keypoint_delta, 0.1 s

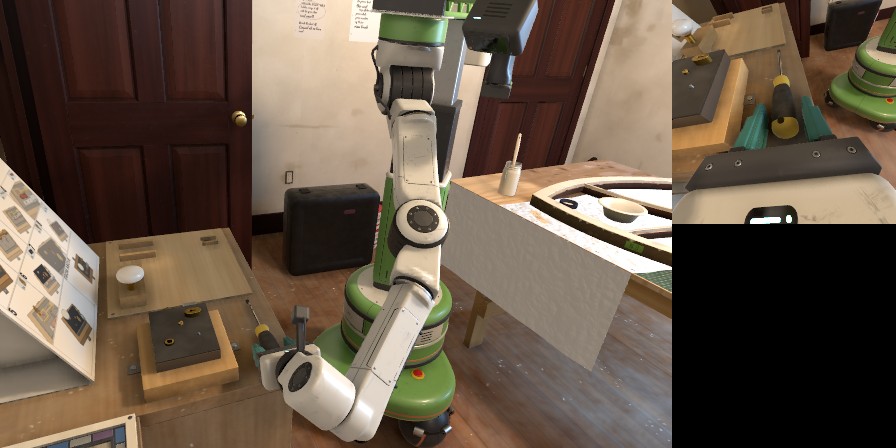R -69 575 654, -37 42 83, 91 0 41, 48. Base. Camera 592, 4 43 90, 100 -8 0

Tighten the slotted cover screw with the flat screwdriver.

R500501500536500516463500483
